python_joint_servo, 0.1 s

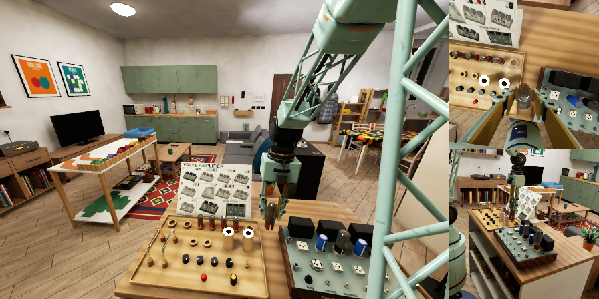R joints 18 9 128 3 43 2, 508 -143 1090, 1 3 -100, -38 -93 -3, 45. Torso joints 75. Base. Head -17 20. Camera 69 183 1545, 90 -27 -34, -29 -96 0
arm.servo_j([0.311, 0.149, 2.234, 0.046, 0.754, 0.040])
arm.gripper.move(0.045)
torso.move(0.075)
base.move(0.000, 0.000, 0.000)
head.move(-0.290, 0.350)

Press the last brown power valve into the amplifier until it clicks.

arm.servo_j([0.403, 0.133, 2.252, 0.001, 0.760, 0.008])
arm.gripper.move(0.035)
